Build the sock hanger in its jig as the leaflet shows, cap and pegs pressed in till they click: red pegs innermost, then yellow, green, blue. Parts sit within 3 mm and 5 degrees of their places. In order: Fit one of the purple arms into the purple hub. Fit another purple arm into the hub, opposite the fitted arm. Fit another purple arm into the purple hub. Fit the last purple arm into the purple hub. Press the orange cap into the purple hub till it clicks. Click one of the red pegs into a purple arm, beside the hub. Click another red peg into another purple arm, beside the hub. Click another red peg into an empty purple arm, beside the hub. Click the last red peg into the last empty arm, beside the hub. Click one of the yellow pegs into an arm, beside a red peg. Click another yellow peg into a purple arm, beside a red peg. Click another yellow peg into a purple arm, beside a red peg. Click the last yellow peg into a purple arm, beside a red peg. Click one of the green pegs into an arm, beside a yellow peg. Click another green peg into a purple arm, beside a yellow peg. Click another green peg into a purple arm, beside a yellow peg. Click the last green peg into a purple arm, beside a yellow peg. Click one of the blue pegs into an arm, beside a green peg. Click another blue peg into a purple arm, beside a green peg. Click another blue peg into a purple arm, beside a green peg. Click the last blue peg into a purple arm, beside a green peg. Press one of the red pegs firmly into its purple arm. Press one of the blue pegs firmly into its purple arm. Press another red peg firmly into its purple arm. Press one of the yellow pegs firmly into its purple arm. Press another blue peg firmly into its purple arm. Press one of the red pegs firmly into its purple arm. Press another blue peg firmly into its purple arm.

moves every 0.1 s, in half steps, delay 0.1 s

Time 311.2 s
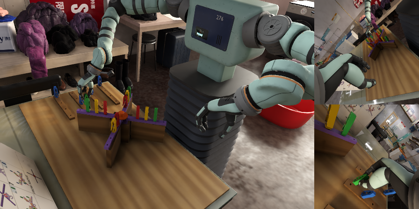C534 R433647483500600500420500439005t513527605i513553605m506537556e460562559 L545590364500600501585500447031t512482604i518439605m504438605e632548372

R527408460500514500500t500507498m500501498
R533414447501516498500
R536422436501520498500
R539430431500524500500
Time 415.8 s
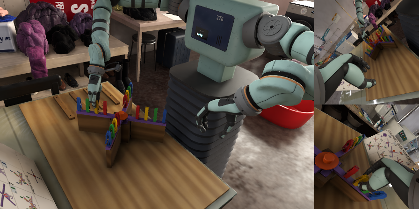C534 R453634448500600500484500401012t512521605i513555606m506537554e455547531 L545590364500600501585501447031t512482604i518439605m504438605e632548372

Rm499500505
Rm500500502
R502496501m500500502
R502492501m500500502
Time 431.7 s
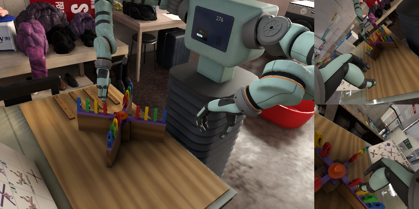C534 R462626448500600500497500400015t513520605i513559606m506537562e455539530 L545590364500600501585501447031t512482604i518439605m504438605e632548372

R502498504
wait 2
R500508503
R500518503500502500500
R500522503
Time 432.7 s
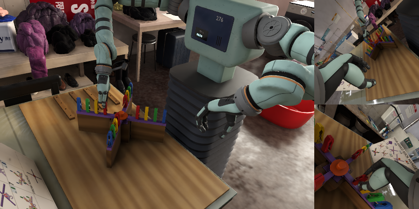C534 R462633448500600500496500400009t513524605i513554606m506537562e455545530 L545590364500600501585501447031t512482604i518439605m504438605e632548372

R502502501t500505500
Rt500503499i500496499
R500500503t501507497i501492497m500500499
Rt501511496i502489496m500500497
Rt501512496i502489496
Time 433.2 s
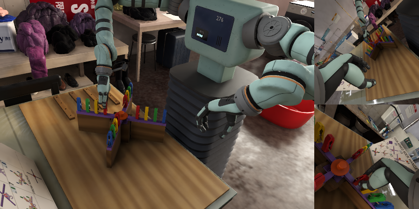C534 R462634448500600500496500400006t513526605i513552606m506537562e455546530 L545590364500600501585501447031t512482604i518439605m504438605e632548372

Rt501510497m500500497
R502498504500506500500t501509498i501491497m500500497
R502498504500512500500t501508498i501492497
R500498503498514499500m500500497
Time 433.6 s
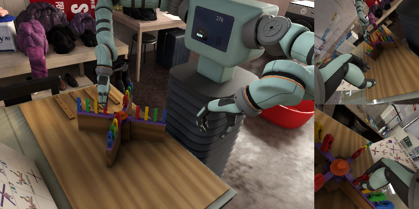C534 R462634448500600501493501400006t513526604i513551605m506537558e455547530 L545590364500600501585501447031t512482604i518439605m504438605e632548372

R500498503498514499500t501508498i501493498
R500498503499510502500m500500498
Rm500500498
Rt502507498i501493498
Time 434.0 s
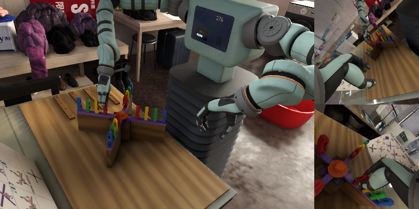C534 R462634448500600500485500401006t512526604i513551605m506537555e455550533 L545590364500600501585501447031t512482604i518439605m504438605e632548372

hold
hold
R502498501500504500500
R500498503500510500500
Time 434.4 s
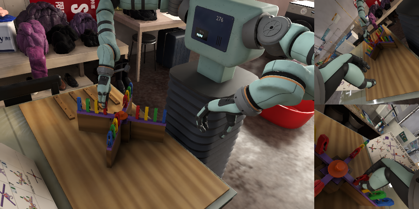C534 R462634448500600500484500401006t512526604i513551605m506537554e455551533 L545590364500600501585501447031t512482604i518439605m504438605e632548372

R500498503500510500500
R500498503500510500500
hold
R502498501500504500500
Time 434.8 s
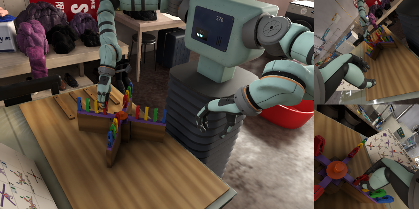C534 R462634448500600500477500403006t512526604i513551605m506537554e455552534 L545590364500600501585501447031t512482604i518439605m504438605e632548372

hold
R500498503
hold
hold
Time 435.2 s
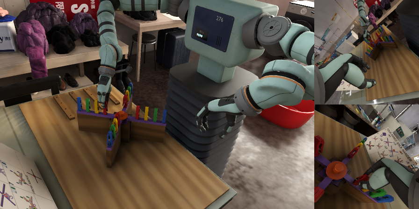C534 R462634448500600500476500403006t513526604i513551605m506537554e455553534 L545590364500600501585501447031t512482604i518439605m504438605e632548372

Rt501505499i501495499
Rt500502500i500498500
Rt500499500i500501500
Rt500499500
Rt500498500i500502500
Rt500498500i500502500
Rt500495500i499506500m500500501
Rt501497500i500505500m500500503
hold
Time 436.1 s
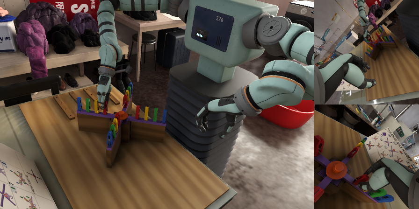C534 R462634448500600500476500403013t512521605i513557606m506537554e455553534 L545590364500600501585501447031t512482604i518439605m504438605e632548372

Rm499500505
Rm499500505
R502496501m500500502
R502492501m500500502
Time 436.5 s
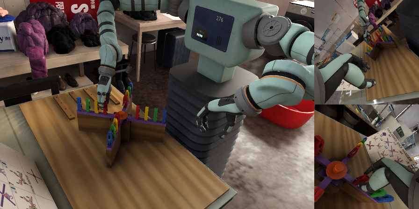C534 R462634448500600500476500403015t513520604i513559606m505537560e455553534 L545590364500600501585501447031t512482604i518439605m504438605e632548372

R500480503m500500502
R499466507
R494452519500494500500
R486444535500488500500m500500501
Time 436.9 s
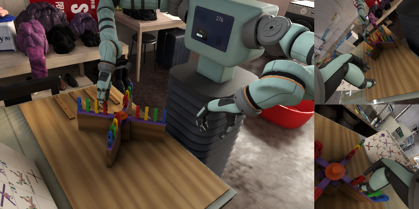C534 R462629449500600500477500403015t513520604i513559606m505537562e455550535 L545590364500600501585501447031t512482604i518439605m504438605e632548372

R476446561500480500500
R468454583501472498500
R461462594501470498500
R459470594500470500500
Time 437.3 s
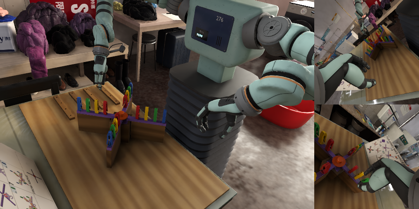C534 R455618463500600501494501400015t513520604i513559606m505537562e456536546 L545590364500600501585501447031t512482604i518439605m504438605e632548372

R459480594500470500500
R459486597500468497500
R459494597498466499500
R463504589498470499500
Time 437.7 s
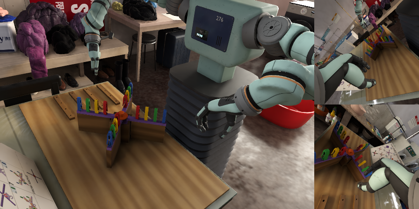C534 R446614484500600500517500401015t513520604i513559606m505537562e462535564 L545590364500600501585501447031t512482604i518439605m504438605e632548372

R474510564500478500500
R486514538500488500500
R494512519501494498500
R498506506
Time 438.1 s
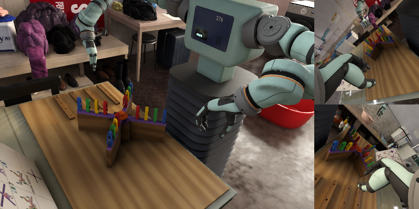C534 R441617496500600499531499405015t513520604i513559606m505537562e465539572 L545590364500600501585500447031t512482604i518439605m504438605e632548372

R502502501502500501500
R503500503
hold
R502498501
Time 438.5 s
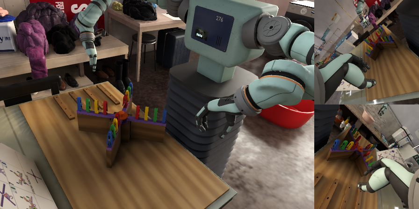C534 R441618496500600500531500405015t513520604i513559606m505537562e465539572 L545590364500600501585501447031t512482604i518439605m504438605e632548372

hold
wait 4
R503496500
hold
hold
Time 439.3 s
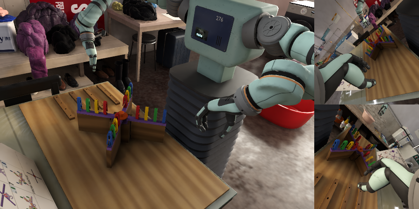C534 R441618496500600500531500405015t513520604i513559606m505537562e465539572 L545590364500600501585500447031t512482604i518439605m504438605e632548372

R499486486500504500500
R498474466500510500500
R494480439500518500500
R491492416500524500500e475496444
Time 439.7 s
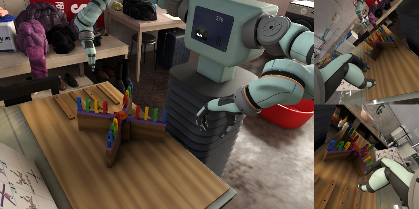C534 R440616492500600500528500404015t513520604i513559606m505537562e464539570 L545590364500600501585500447031t512482604i518439605m504438605e632548372

R490502407500526500500e470498424
R489510406499526502500e474498420
R489518406499528502500
R490522407499528502500
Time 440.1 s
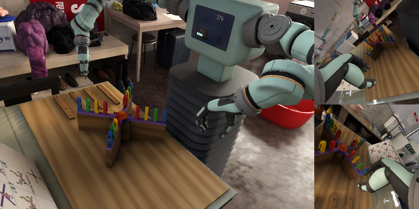C534 R438616472501600500509500400015t513520604i513559606m505537562e458538555 L545590364500600501585500447031t512482604i518439605m504438605e632548372

R491528421499524502500
R494530437499518502500
R497526461500512503500
R499518483
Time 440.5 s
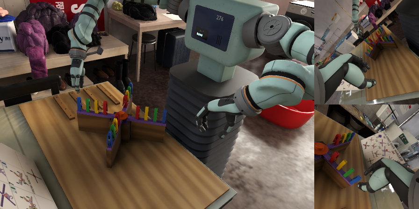C534 R436623454501600500492500400015t513520604i513559606m505537562e455540536 L545590364500600501585500447031t512482604i518439605m504438605e632547372

R498510496499502502500
R499504502
R500500503499502502500
hold
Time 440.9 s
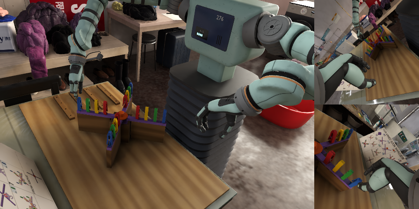C534 R435626451501600500489500401015t513520604i513559606m505537562e455541532 L545590364500600501585501447031t512482604i518439605m504438605e632547372

R502498501
hold
hold
hold
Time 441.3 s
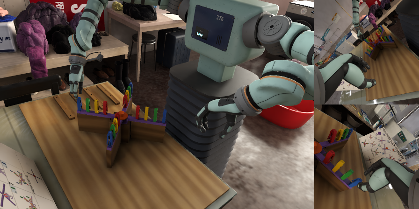C534 R435626451500600500488500401015t513520604i513559606m505537562e455541532 L545590364500600501585501447031t512482604i518439605m504438605e632547372

hold
R502498504
hold
R500496503
R500496503
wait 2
R500506503
R500516503500502500500
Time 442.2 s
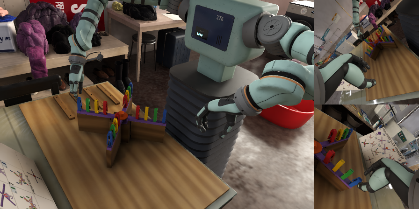C534 R435627452500600500488500401015t513520604i513559606m505537562e455541532 L545590364500600501585501447031t512482604i518439605m504438605e632547372

R502522501
R502524501t500503500i500496500
R502518501t500505500i500493500
R502512504
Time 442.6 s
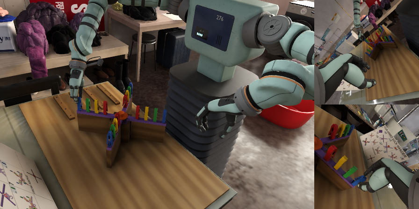C534 R435632452500600500487500401013t513522604i513557606m505537562e455545531 L545590364500600501585501447031t512482604i518439605m504438605e632547372

R502506504t499504500i500493500
R502502501t499504500i500493500
Rt500501500i500496499
Rt501505498i501493497m500500499
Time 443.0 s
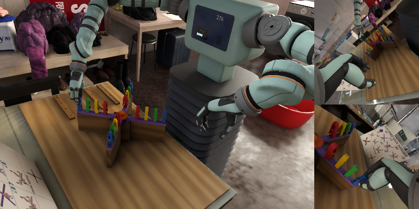C534 R435634452500600500487500401007t513525605i513551607m505537562e455546531 L545590364500600501585501447031t512482604i518439605m504438605e632547372

Rt501510497i502490496m500500497
Rt501512496i502490496
Rm500500497
R502498501500498500500t501511497m500500497
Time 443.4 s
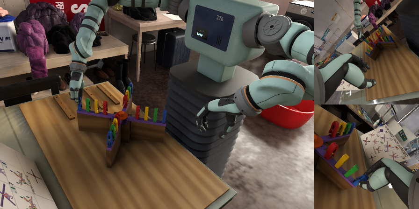C534 R435634452500600500487500401006t513525604i513550605m505537560e455546531 L545590364500600501585501447031t512482604i518439605m504438605e632547372

R501496498
R501498498500498500500
R501498498m500500497
R502496501500498500500
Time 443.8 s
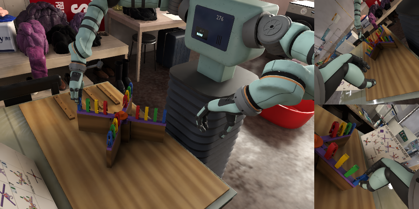C534 R435634451500600500489500401006t513526604i514550605m505537557e455547531 L545590364500600501585501447031t512482604i518439605m504438605e632547372

R502496501
Rm500500498
R502498501
hold
hold
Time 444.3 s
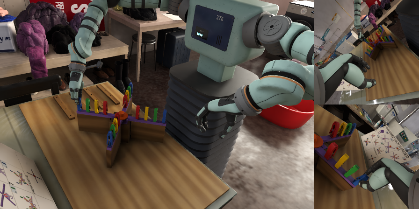C534 R435634451500600500489500401006t513526604i514550605m505537554e455548531 L545590364500600501585501447031t512482604i518439605m504438605e632547372

Rt501505499i501495499
Rt501500500i500499500
Rt500499500i500501500
Rt500498500i500501500
Rt500498500i500502500
Rt500497500i500503500
Rt500496500i500506500m500500503
Rt500498500
Ri499503500m500500505
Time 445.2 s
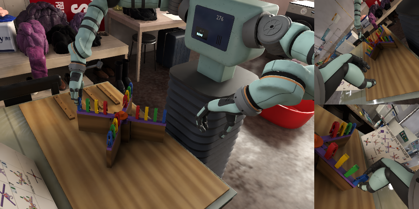C534 R435634451500600500489500401014t513520604i514556606m505537555e455548531 L545590364500600501585501447031t512482604i518439605m504438605e632547372

Rm500500505
R502496501m500500505
R502494501m500500502
R502486501m500500502
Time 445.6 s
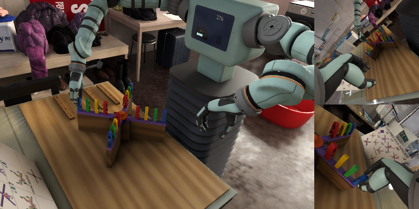C534 R435634451500600500489500401015t513520604i513558606m505537561e455548531 L545590364500600501585501447031t512482604i518439605m504438605e632547372

R500472503
R502462513499496502500e500476516
R505454531500492500500e500474534
R508452552500486500500e502482559
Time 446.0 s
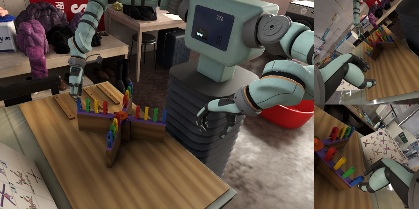C534 R435627452500600500492500400015t513520604i513558606m505537562e455544532 L545590364500600501585501447031t512482604i518439605m504438605e632547372

R511456576498480499500e506488582
R512460590498478499500e512494593
R513466595501476498500e518498589
R513472598501474498500e523496583
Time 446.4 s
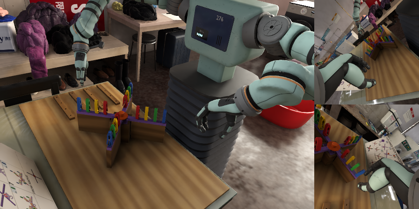C534 R437619469499600499506499400015t513520604i513558606m505537562e456540549 L545590364500600501585501447031t512482604i518439605m504438605e632548372

R513480598501474498500
R514490591501474498500
R512498581500478497500
R507506562500484497500
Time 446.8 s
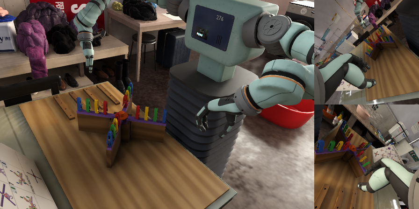C534 R440615489499600500525500403015t513520604i513558606m505537562e462539567 L545590364500600501585501447031t512482604i518439605m504438605e632547372

R506510536501490498500
R504510517
R502506507500498500500
R502502504
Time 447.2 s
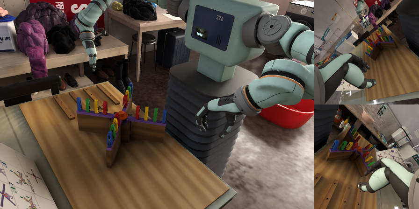C534 R441618496500600500531500405015t513520604i513558606m505537562e465539572 L545590364500600501585500447031t512482604i518439605m504438605e632548372

R502500501
hold
R502498501
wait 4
R503498500
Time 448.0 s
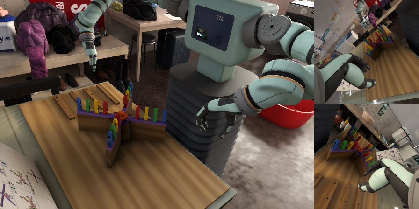C534 R441618496500600500531499405015t513520604i513558606m505537562e465540572 L545590364500600501585500447031t512482604i518439605m504438605e632548372

hold
hold
hold
hold
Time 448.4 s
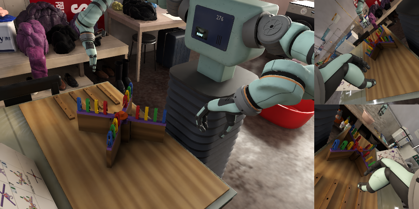C534 R441618496500600500531499405015t513520604i513558606m505537562e465540572 L545590364500600501585500447031t512482604i518439605m504438605e632548372

hold
hold
hold
hold
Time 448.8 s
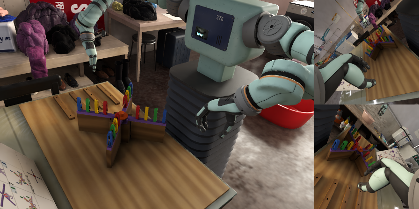C534 R441618496500600500531499405015t513520604i513558606m505537562e465540572 L545590364500600501585500447031t512482604i518439605m504438605e632548372

done
